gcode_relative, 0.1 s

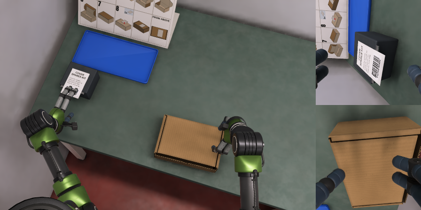R 496 -100 1004, 0 26 -97, -100 5 2, 59, tips 0 -39 145, 12 38 146, -12 38 147. L 529 453 997, 82 -14 -55, -54 8 -84, 101, tips 0 60 146, 12 -59 147, -12 -59 147. Base. Camera 127 52 2218, 35 7 -94, 19 -98 0

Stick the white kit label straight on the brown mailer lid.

T1 G91 G1 X0.0 Y0.0 Z0.0 A0.0 B0.0 C0.0 S60.1
T2 G91 G1 X-1.8 Y7.4 Z-13.5 A-0.8 B-4.9 C0.1 S80.7
T2 M100 (thumb) 0.0 -4.0 0.1
T2 M100 (index) 0.0 3.7 0.0
T2 M100 (middle) 0.0 3.2 0.0
